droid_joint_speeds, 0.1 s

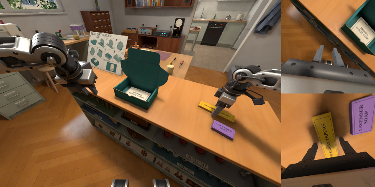R joints 99 69 -112 94 -88 76 -23, 437 -400 21, 0 0 -100, -73 68 0, 72. L joints 110 59 -102 122 -97 80 -116, 436 221 142, 34 0 -94, 0 -100 0, 30. Torso joints 334. Base. Head 0 42. Camera 124 0 414, 74 0 -67, 0 -100 0

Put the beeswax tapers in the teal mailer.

[-0.02, 0.00, -0.01, 0.00, -0.01, -0.02, 0.00, 0.34, 0.00, 0.00, 0.00, 0.00, 0.00, 0.00, 0.00, 0.73, 0.000, 0.000, 0.000, 0.00, 0.00, 0.00]
